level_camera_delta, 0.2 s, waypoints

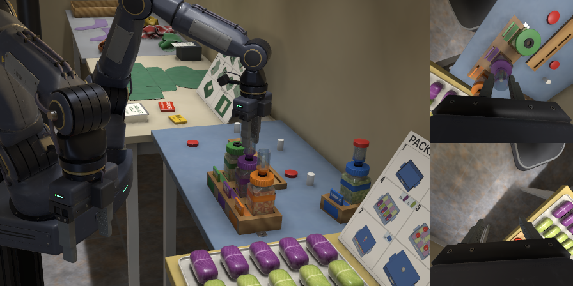R -185 505 785, 0 100 0, 47 0 88, 76. L 109 556 1350, 0 100 0, 59 0 80, 30. Base. Camera 742, 1 39 92, 100 -3 0

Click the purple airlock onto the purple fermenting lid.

R499500500500500499500 L499516500500501500489 B500500500
